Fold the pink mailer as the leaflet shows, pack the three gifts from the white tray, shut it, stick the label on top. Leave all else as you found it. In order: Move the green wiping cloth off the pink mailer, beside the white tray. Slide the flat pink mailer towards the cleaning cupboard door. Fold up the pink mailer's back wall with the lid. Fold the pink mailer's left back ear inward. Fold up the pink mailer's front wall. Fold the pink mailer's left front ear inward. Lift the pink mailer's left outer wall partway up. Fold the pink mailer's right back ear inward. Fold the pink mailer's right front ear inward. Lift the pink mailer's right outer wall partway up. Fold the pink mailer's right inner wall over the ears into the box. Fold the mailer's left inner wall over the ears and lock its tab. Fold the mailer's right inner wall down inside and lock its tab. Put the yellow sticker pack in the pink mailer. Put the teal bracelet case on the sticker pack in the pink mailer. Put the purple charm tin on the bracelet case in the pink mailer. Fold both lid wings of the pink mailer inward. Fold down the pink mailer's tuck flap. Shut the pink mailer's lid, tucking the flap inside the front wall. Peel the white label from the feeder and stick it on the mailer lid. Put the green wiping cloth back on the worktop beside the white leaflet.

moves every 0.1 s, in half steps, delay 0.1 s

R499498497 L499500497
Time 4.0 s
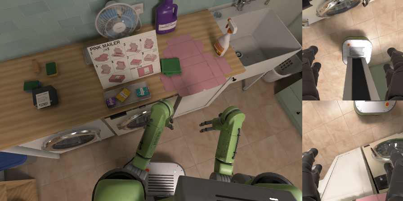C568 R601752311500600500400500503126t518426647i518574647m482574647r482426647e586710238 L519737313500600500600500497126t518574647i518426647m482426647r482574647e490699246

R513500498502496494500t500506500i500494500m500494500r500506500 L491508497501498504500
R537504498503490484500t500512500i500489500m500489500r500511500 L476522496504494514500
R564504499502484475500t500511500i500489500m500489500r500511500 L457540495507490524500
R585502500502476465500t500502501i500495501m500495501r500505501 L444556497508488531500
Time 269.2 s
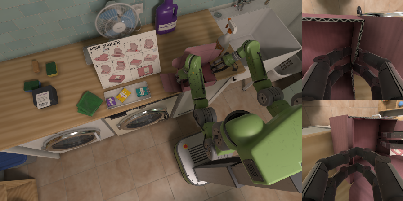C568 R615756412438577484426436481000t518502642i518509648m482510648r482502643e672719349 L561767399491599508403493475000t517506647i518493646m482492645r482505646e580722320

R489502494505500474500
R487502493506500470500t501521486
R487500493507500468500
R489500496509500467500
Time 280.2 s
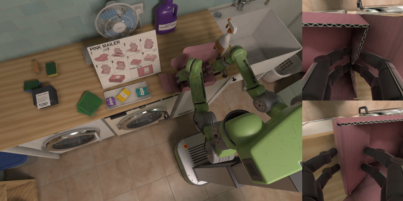C568 R608762409466594504408468477049t518464646i518529646m482525645r482466646e666722341 L560767398489598517403493475000t518506647i518493646m482492646r482506646e581725314

R501512503503498473500m500501500r500505500
R499512502505498474500t500504500r500504500
R502510501504500478500t500504500r500505500 Lt500489495i501514494r501483491
R504510501503500480500t500504500r500505500
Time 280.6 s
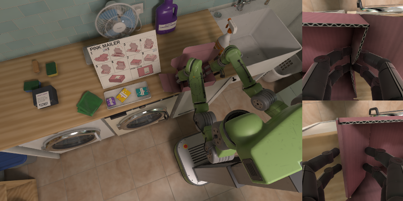C568 R609765410482598506404484476046t518469646i518531646m482528646r482470646e662720344 L560767398489598517403493475000t518506647i518493646m482492646r482506646e581725315

R504510501502500482500t500504500r500505500
R504510501501500485500t500504500r500504500
R506508502501500490500t500504500r500505500
R506508502500500494500t500504500r500505500 Li501513495m501514494r501483492
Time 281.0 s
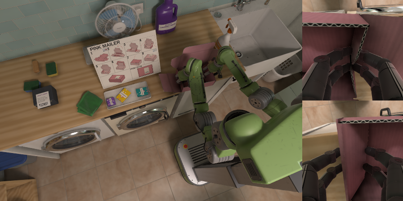C568 R610767410495600507403497476041t518474646i518531646m482528646r482476646e659719346 L560767398489598517403493475000t518507647i518493646m482492646r482506646e581725314

R507506505t500504500r500505500
R507502505498500499500t500504500m500501500r500505500
R508500503498500499500t500504500r500505500
R508498503498500499500t500504500r500505500
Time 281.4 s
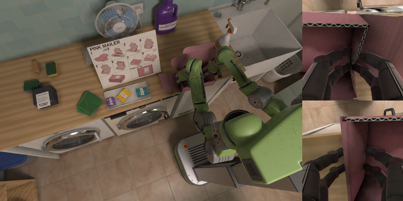C568 R611768411498600506403500476036t518479646i518531647m482529646r482482646e658719347 L560767398489598517404493475000t518507647i518493646m482492646r482506646e581725314

R508498503498500499500t500504500m500500501r500505500
R507496505498500499500t500504500i500499500r500505500
R505496504496500499500t500504500i500499500r500505500
R504498501t500504500m500499499r500505500
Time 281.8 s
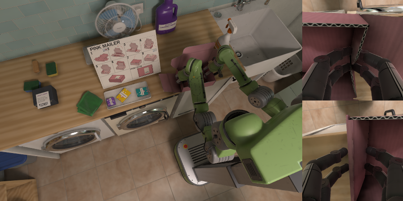C568 R613768411499600505403500475032t518485646i518533647m482532647r482487647e659718347 L560767398489598517403493475000t518507647i518493646m482492646r482505646e581725314

Rt500504500r500505500e496506505
Rt500504501i500499500r500500499 Li501513495m501515493r501483491
R502500501t500504501m500499500r500499500
Rt500504500
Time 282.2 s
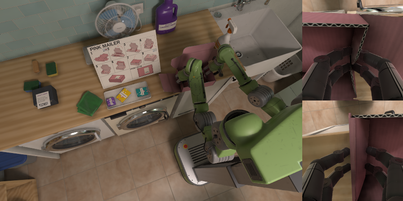C568 R613767412499600504403500476028t518489646i518533647m482532647r482490647e658718348 L560767398489598517403493475000t518507647i518493646m482492646r482505646e581725314

Rt500504498i500492499m500493499r500507498
Rt500512493i500478494m500479494r500519491
Rt500519489i500467488m500468489r500529483
Rt500520488i500471489m500472489r500528482
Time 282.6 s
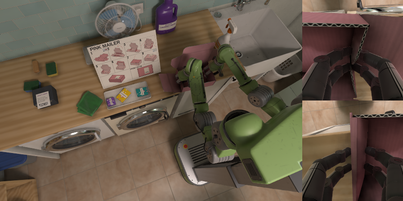C568 R613767412499600504403500476018t518493646i518527646m482527646r482493646e658718348 L560767398489598517403493475000t518507647i518493646m482492646r482505646e581725314

Rt500516491i500482493m500482493r500524485
Li501512495m501515493r501483491
hold
Rt500519487i500475488m500474488r500529479
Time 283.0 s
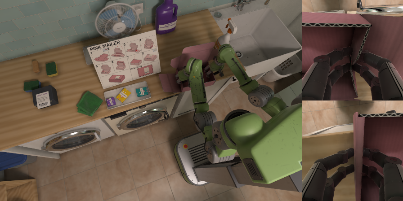C568 R614768412500600504403500476004t518498643i518518644m482518643r482498643e658718348 L561767398488598517404493475000t518507647i518493646m482492646r482506646e581725314

R491496497t500521486i500473486m500472486r500531477
R489496496i500472486
Rm500472486
R489496496 Li501511496m501515493r501483491
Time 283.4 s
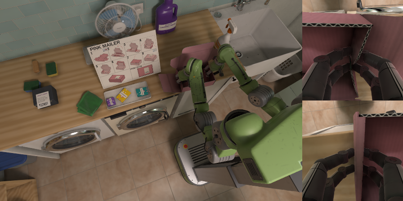C568 R614767412500600504403501476003t518499643i518518643m482518643r482499643e658718348 L561767398488598517404493475000t518507647i518493646m482492646r482506646e581725314

hold
hold
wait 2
R491502497501500498500 Li501511496m501515493r501482490
R491504495501500496500
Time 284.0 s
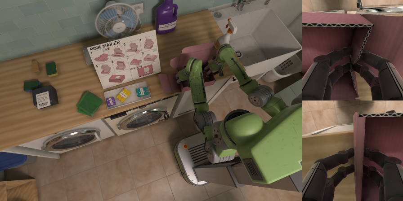C568 R614767412500600504403501476003t518499643i518518643m482518643r482499643e658718348 L560767398488598517404493475000t518507647i518493646m482492646r482506646e581725314

R491504495502500494500
R492504497502500494500
R492506497502500494500
R492506497503500492500
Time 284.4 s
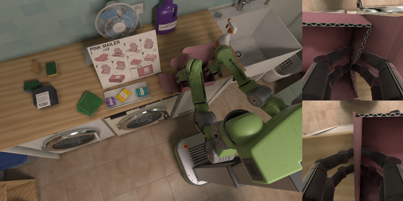C568 R614769412504600505403505476003t518499643i518518643m482517643r482499643e657718348 L560767398488598517404493475000t518507647i518493646m482492646r482506646e581725314

R494510498501500492500
R496512499501500492500
R496514499503500492500
R496516499502500494500
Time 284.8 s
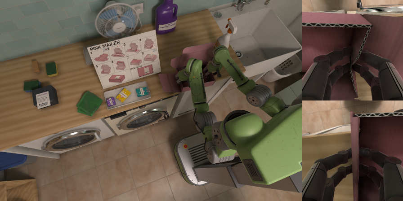C568 R614769412510599506404511476003t518499643i518517643m482517643r482499643e655718349 L560767398488598517404493475000t518507647i518493646m482492646r482506646e580725315

R496516499499500496500i500471485m500471485
hold
hold
R499518497t500519488i500475488m500475488r500529480
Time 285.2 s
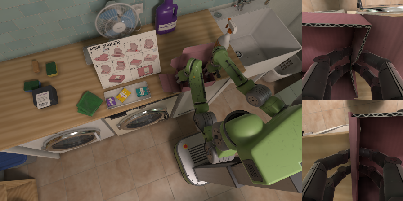C568 R614769412512599507404513476002t518498643i518517643m482517642r482498643e655718349 L560767398488598517404493475000t517507647i518493646m482492646r482506646e580725315

R499520497499500496500t500514491i500481492m500481492r500524485
R496522499501500492500t500511494i500485495m500486495r500520489
R496524499501500492500t500509495i500489497m500489497r500517491
R499526497500500494500t500508496i500491498m500491498r500515492
R499528497500500494500t500507497i500493499m500493499r500514493
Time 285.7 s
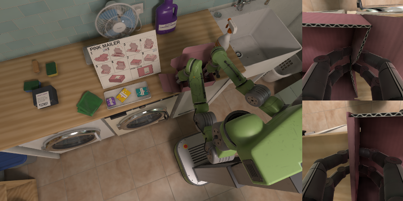C568 R614769412515598509404517476003t518498643i518517642m482517642r482498643e654718349 L560767398488598517404493475000t517507647i518493646m482492646r482506646e580725315

R498528499498500493500i500494499m500495499r500513494
R499530497498500493500t500506497i500495499r500512494 Li501511496m501516492r501482489
Rt500506497i500496499m500496499 Li501511496m501516492r501482489
Ri500496500m500496500r500511495 Li501511496m501516492r501482490
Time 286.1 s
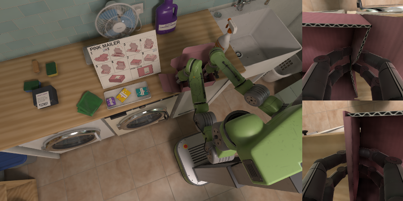C568 R613770412519598509405520477004t518497644i518517643m482517642r482497643e652718350 L560767398488598517404493475000t517507647i518493646m482492646r482506646e580725315

Ri500497500m500497500
hold
R499516497t500505498r500510496
hold
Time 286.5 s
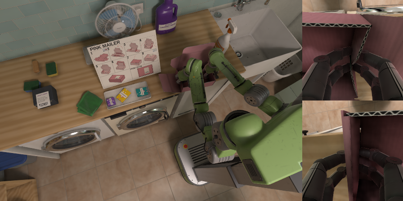C568 R614771412519598509405521477005t518497644i518518643m482518643r482497643e652718349 L560767398488598517404493475000t517507647i518493646m482492645r482506646e580725315

Rt500504499i500497500m500497500r500508497
Rt500501499i500499500m500499500r500503499
Rt500500499i500501500m500501500r500500499
Rt500499500i500501500m500501500r500499500
Rt500499500i500501500m500501500
